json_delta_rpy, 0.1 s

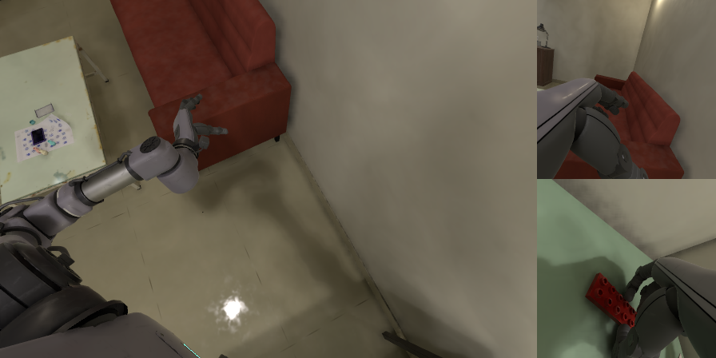R 80 -872 1, -38 -20 -91, 30 -95 9, 17, tips 15 24 108, 23 69 109, 5 43 74, -11 40 66, -27 38 60. L 462 400 246, 83 -5 -56, -23 -94 -25, 96, tips 15 12 123, 26 -106 124, 5 -106 125, -16 -106 122, -40 -102 103. Base. Camera 206 31 832, 30 20 -93, 56 -83 0

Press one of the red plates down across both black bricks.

{"right": {"grip": 0.17, "thumb": {"thumb_x": -0.1, "thumb_y": -3.1, "thumb_z": -0.5}, "index": {"index_x": -0.2, "index_y": 1.4, "index_z": 0.0}}}
